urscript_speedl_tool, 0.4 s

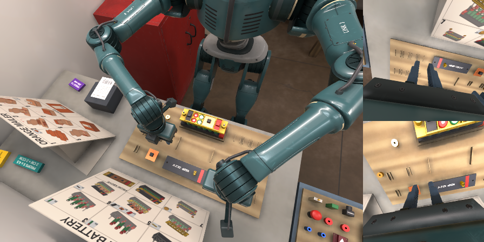R -131 589 219, 1 100 0, 92 -1 -38, 28. L 57 558 43, -1 100 0, -92 0 39, 22. Base. Camera 701, -10 89 44, 99 11 0

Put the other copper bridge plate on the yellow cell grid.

speedl(in_tool([-0.112, -0.106, 0.092, 0.00, 0.00, 0.00]), a=5) # right
rq_move(191) # right
speedl(in_tool([0.000, 0.000, 0.000, 0.00, 0.00, 0.00]), a=5) # left
rq_move(205) # left
set_base([0.000, 0.000, 0.000])
